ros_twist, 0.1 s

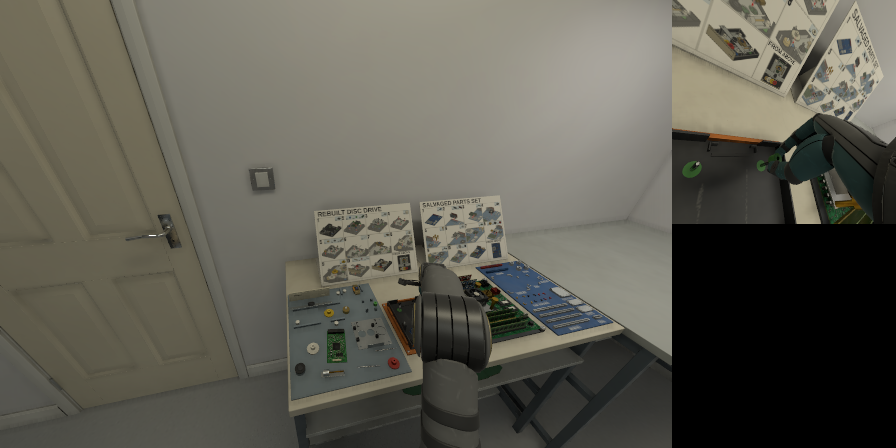R 538 -259 49, 1 -1 -100, 78 -62 2, 2, tips 13 27 104, 13 48 105, 5 37 55. Base. Camera 30 141 629, 87 -16 -46, -18 -98 0

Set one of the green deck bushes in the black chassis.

twist: {linear: {x: -0.002, y: -0.004, z: -0.021}, angular: {x: 0.01, y: 0.04, z: 0.00}}
gripper: {position: 0.000}
thumb: {thumb_x: 0.000, thumb_y: 0.000, thumb_z: 0.000}
index: {index_x: 0.000, index_y: 0.000, index_z: 0.000}
middle: {middle_x: 0.000, middle_y: 0.000, middle_z: 0.000}
cmd_vel: {linear: {x: 0.000, y: 0.000}, angular: {z: 0.00}}
